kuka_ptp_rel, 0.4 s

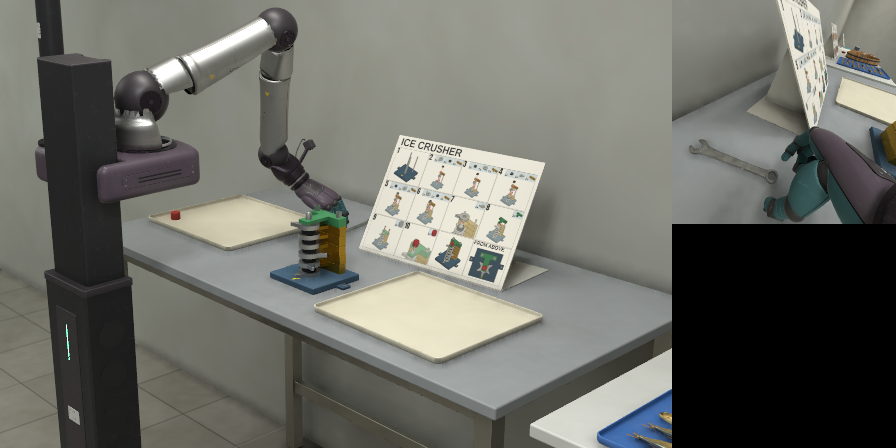R joints 13 69 22 100 64 -54 10, 579 -55 39, 42 6 -91, 15 -99 0, 38, tips 15 7 124, 15 76 125, 6 44 74, -10 40 66, -21 40 59. Torso joints 861. Base. Camera -1142 -1862 813, 66 69 -30, 72 -69 0

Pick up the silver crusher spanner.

PTP_REL {A1 -0.40, A2 2.13, A3 -0.56, A4 -2.19, A5 -0.81, A6 0.47, A7 -0.11}
GRIP(23.2)
SET_thumb({thumb_x 0.0, thumb_y 1.8, thumb_z -0.2})
SET_index({index_x 0.1, index_y -2.1, index_z 0.0})
